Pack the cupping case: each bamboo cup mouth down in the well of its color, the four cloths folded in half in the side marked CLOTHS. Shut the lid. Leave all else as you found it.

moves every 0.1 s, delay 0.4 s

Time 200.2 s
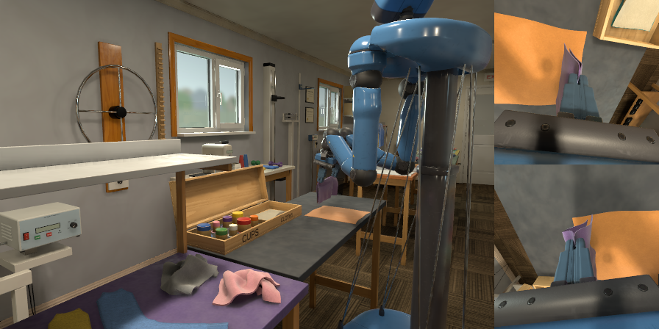C507 R618570694480597513581524446002e693549653 L590570653481597514419476554002e617549576

R474497471501500501500 L472498470
R473497471501501501500 L472498470500499503500
R473497472501501501500 L471498470
R473498472501500501500 L471498471500500502500
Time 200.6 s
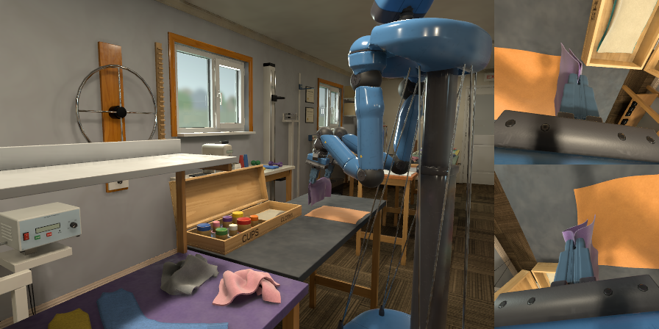C507 R604569680478596515580527446002e686549653 L577569638479597516420474554002e623549567

R472498473501500501500 L470498471500500502500
R471498474501500502500 L469498472500499503500
R471498476501500502500 L469498474500499503500
R472498478502501502500 L470499477500500503500
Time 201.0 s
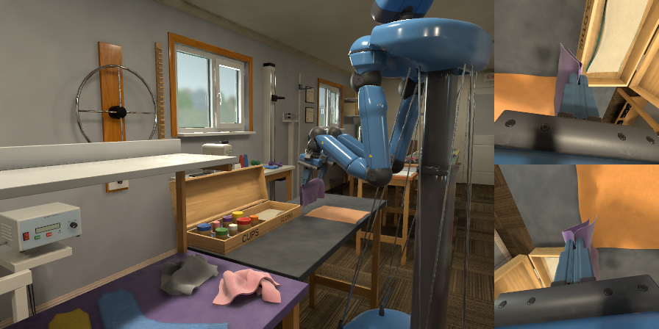C507 R592568667476596516579528446002e678547652 L565568626477596517421472554002e629548566

R473498482 L471499481500500503500
R474499486502500502500 L471498485501500503500
R473499490502500502500 L471499489501499503500
R472498493502500502500 L470499491501499503500
